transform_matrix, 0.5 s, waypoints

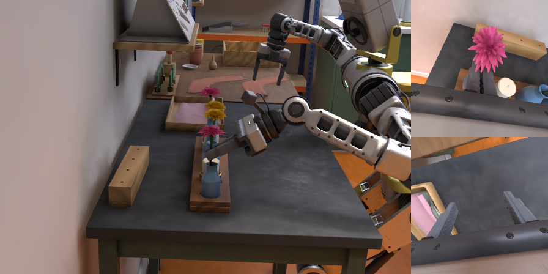R 352 -325 912, 17 2 -99, -98 -11 -17, 80. L 459 497 926, 86 13 -50, 15 -99 0, 2. Base. Camera 346 1585 1352, 11 -94 -33, -99 -13 3
right matrix: 0.112 -0.979 0.172 0.352 -0.994 -0.111 0.016 -0.325 0.003 -0.172 -0.985 0.912; gripper: 0.080
left matrix: 0.492 0.147 0.858 0.459 0.070 -0.989 0.130 0.497 0.868 -0.004 -0.497 0.926; gripper: 0.002
base: 0.000 0.000 0.000

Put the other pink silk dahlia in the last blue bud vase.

right matrix: 0.112 -0.979 0.172 0.352 -0.994 -0.111 0.017 -0.325 0.003 -0.172 -0.985 0.912
left matrix: 0.493 0.147 0.857 0.459 0.070 -0.989 0.130 0.497 0.867 -0.004 -0.498 0.924; gripper: 0.026
